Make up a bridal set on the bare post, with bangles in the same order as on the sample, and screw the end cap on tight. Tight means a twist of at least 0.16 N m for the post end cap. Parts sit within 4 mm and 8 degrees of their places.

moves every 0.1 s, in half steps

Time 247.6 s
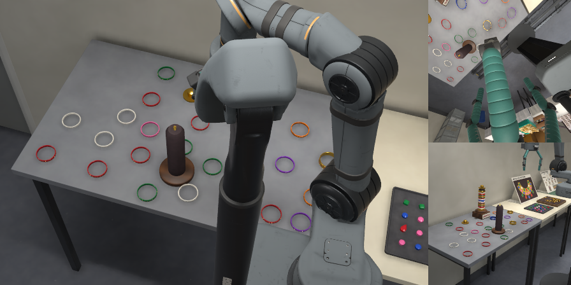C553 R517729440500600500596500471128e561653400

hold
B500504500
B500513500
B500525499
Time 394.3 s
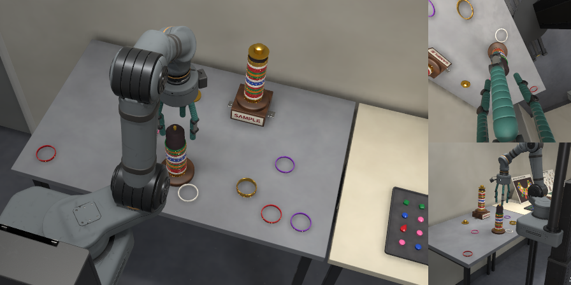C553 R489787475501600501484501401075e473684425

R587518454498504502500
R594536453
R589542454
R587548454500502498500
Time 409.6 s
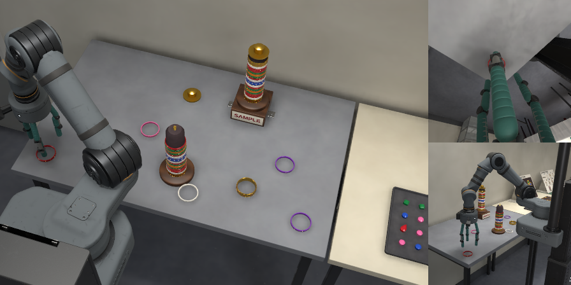C553 R387828493501600499592499461076e413707466

R481532505
R495516503
hold
hold
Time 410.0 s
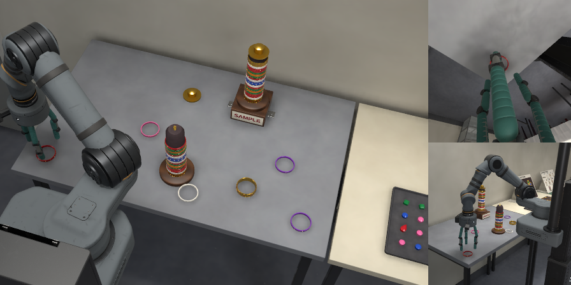C553 R385832494500600500592500461076e411711468

hold
R500508500
R500520500
R498534500
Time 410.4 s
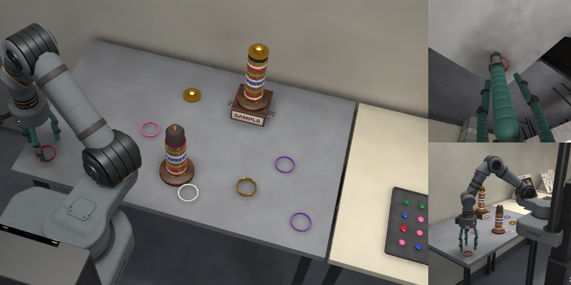C553 R385834494500600500592500461076e410712469

R498542500
R500534500
R500522500500500500476
R500512500
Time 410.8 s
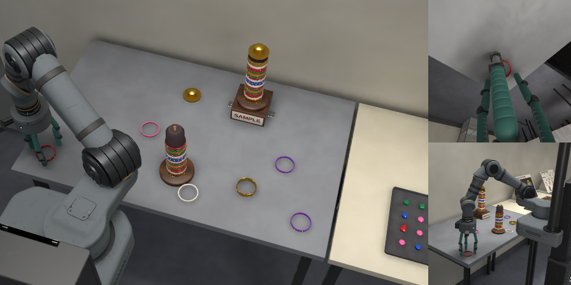C553 R385841494500600500592500461074e407717471

R500506500
hold
hold
hold
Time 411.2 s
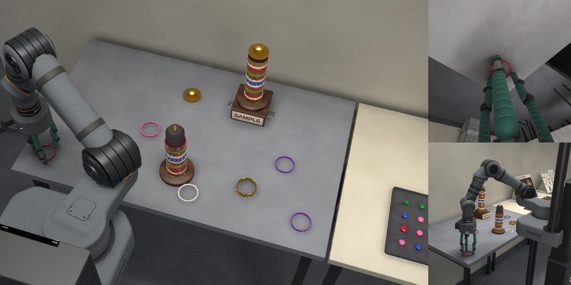C553 R385841494500600500592500461058e407717471

hold
hold
R502482500500496500500
R506460499500492500500
R525434495500486500500
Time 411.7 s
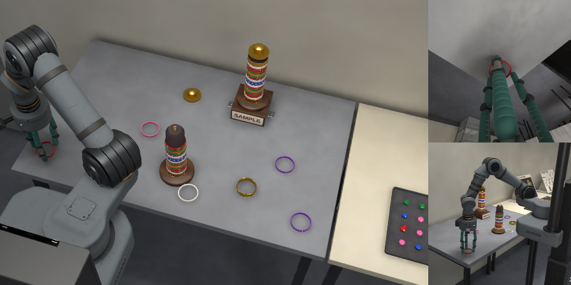C553 R386836494500600500594500465058e409714470

R544418492500478500500
R562418489500472500500
R574424488498470498500
R583432487498472498500
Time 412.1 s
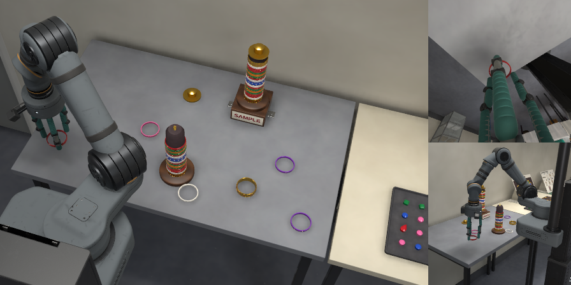C553 R400818492499600501599501485058e423701462

R587438486498472498500
R591442485498472498500
R593444485498472498500
R593446485498470498500
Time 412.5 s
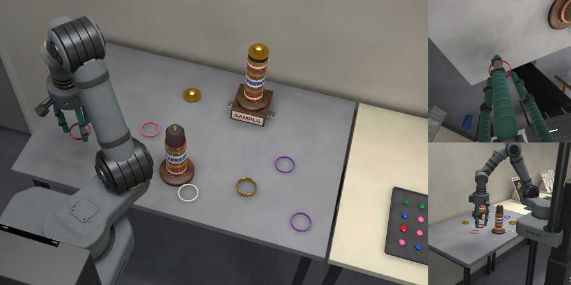C553 R419805488499600501600500506058e440692452

R595450485498470498500
R597452485498472498500
R597454485498472500500
R599456486498472500500
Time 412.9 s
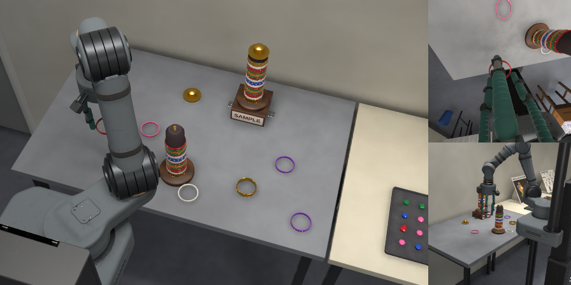C553 R440795485499600501596501527058e455687441

R599458486498472498500
R599460486498472498500
R601462486498472498500
R603466486500472498500
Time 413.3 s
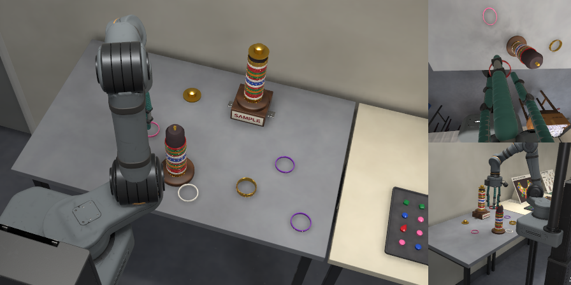C553 R461786482499600500589501547058e465685431

R603470486500472498500
R597476485500472498500
R589484488498476498500
R562498493498486498500
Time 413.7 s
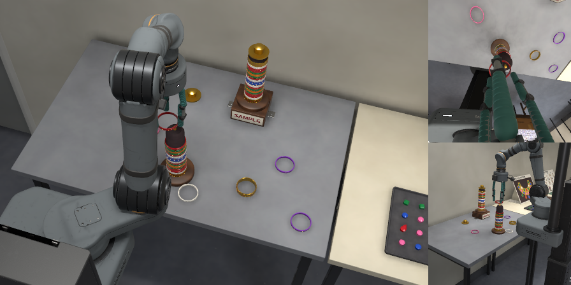C553 R481782479499600500578500562058e472685425

R535508495
R514510498
hold
R500500500
hold
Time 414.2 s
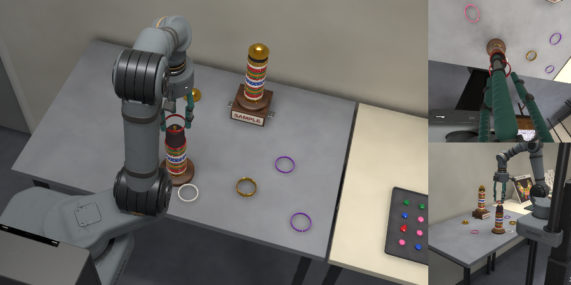C553 R484783479500600500578500563058e473685426

R500502500
R500514500
R498526500
R498538502
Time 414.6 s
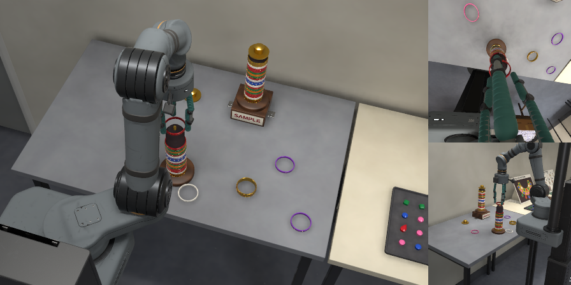C553 R484787479500600500578500563058e474686427

R500546502
R500550500
R500552500
R500542500
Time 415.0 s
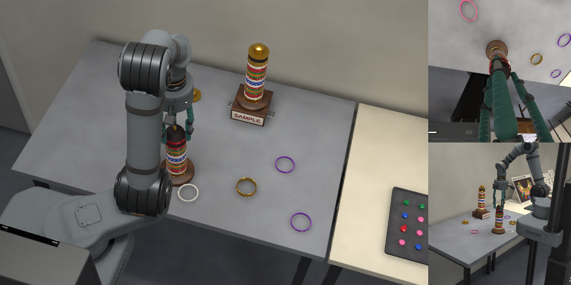C553 R484798479500600499578500563058e475687433

R500526500502500500518
R500514500
R500508500
hold
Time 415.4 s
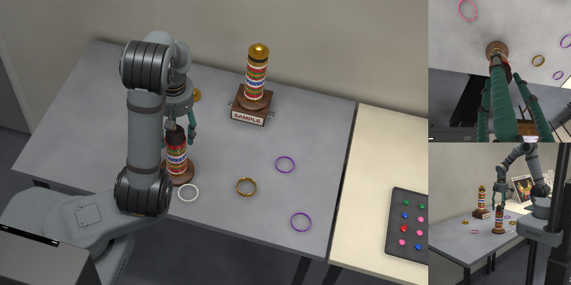C553 R484801479500600500578500563075e475688435

hold
hold
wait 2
R500486500500492500500
R500470500500484500500
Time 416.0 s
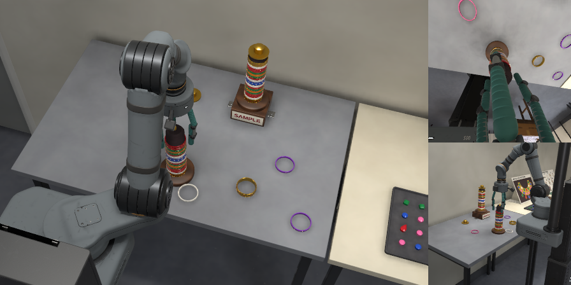C553 R484800479500600500576500565076e475688434

R500452500500474500500
R500438498500466500500
R506434489500462500500
R509438477498460500500
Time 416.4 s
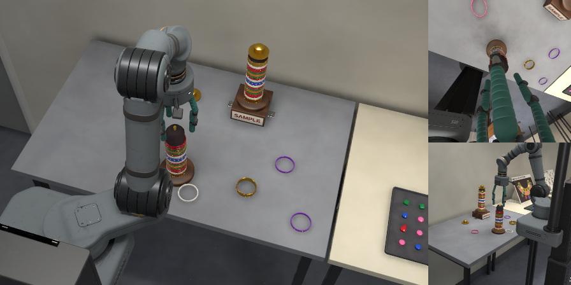C553 R484788478500600501559499580076e474686426

R518454460498460502500
R524472447498462502500
R526500441500462500500
R526522443500462500500
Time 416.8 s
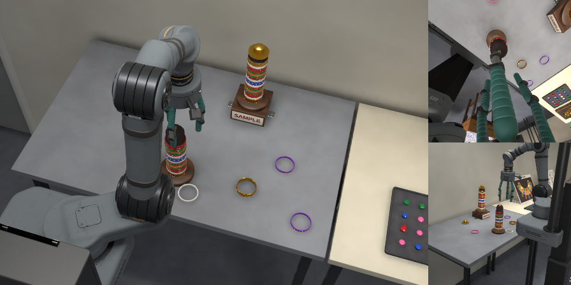C553 R489782468500600501533499594076e475684415

R521542452498462500500
R517556464498462500500
R512564475500462500500
R508566483500462500500
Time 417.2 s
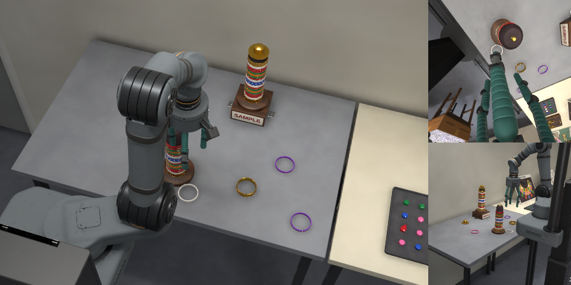C553 R493793459499600500505500600076e477685414

R505566491500462500500
R503568494500466498500
R500582498500480498500e523528552
R500596500
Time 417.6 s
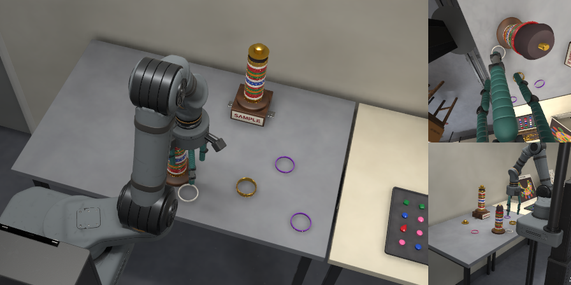C553 R493809458500600499481501598076e482689424

R500602500
R502594502
R500570500
R500542500
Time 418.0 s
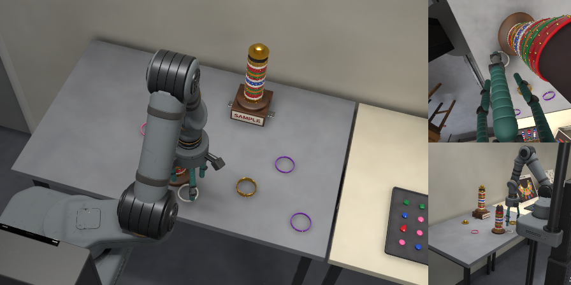C553 R493829458500600499481501598076e487699439

R500518500
hold
R500500500
hold
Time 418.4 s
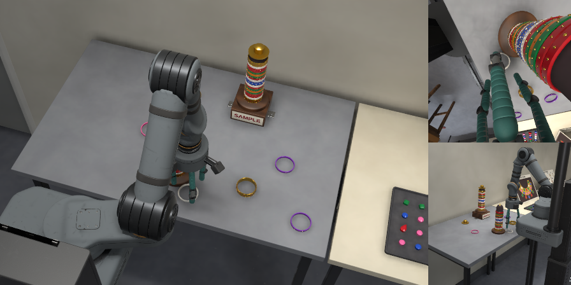C553 R493831458500600499482501598076e488701441

R500502500
R498512502
R496522501
R498532502
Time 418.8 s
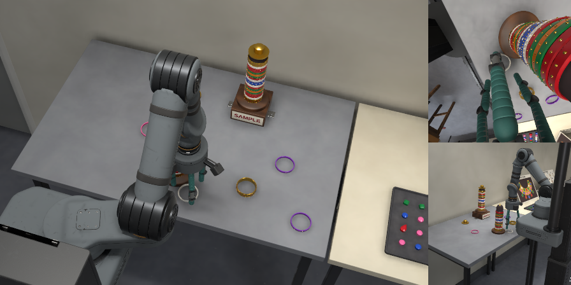C553 R493834458500600499482501598076e488703443

R500536500e508532517
R500532500e505530505
R500524498500500500476
R500514500
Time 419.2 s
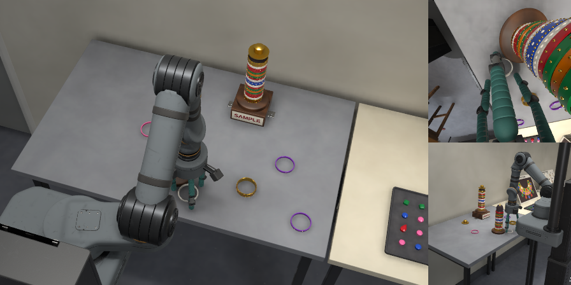C553 R493841458500600499482501598076e489709446

R500508502
hold
hold
hold
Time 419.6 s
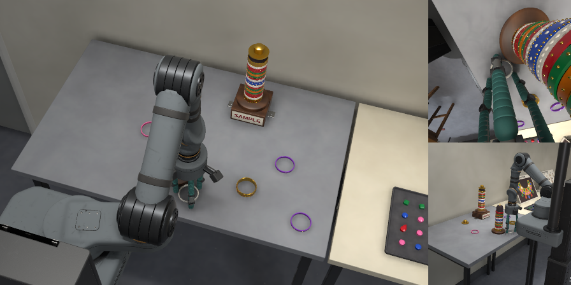C553 R493842458500600499482501598062e489710446

hold
hold
hold
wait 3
R500480500
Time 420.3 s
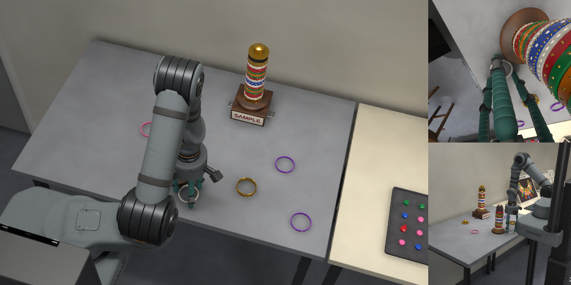C553 R493841458500600499482501598061e489710446

R500454500
R500424500
R498402500
R498390500
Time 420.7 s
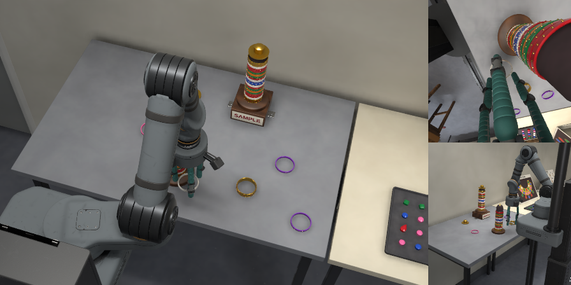C553 R493823458500600500482500598061e486698436

R498388500500500502500
R497388504
R497390508
R494392515
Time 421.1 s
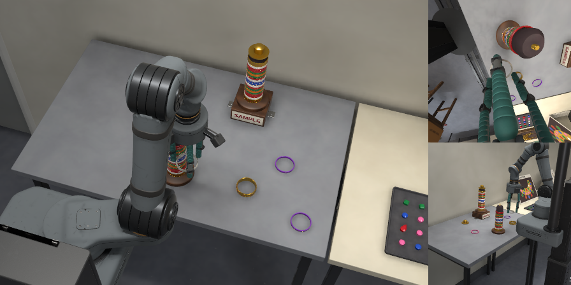C553 R492799459500600501482499598061e480686418

R490392525
R482402540
R476420557
R470458570
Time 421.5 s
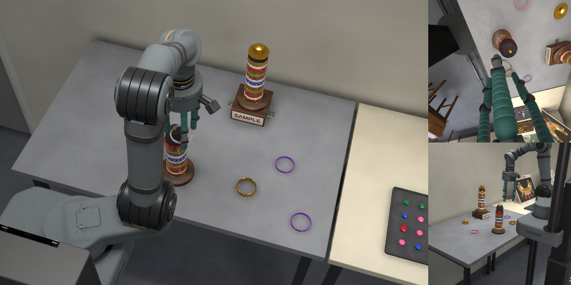C553 R488780468499600500482500598061e476684414

R469494574
R476518557
R487524533
R496514512
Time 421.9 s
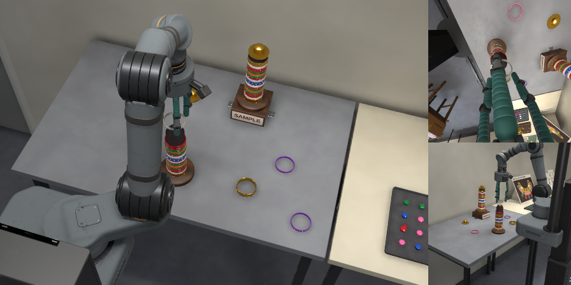C553 R484783479500600499482501598061e475686425

R500504502
hold
hold
hold
R501512496
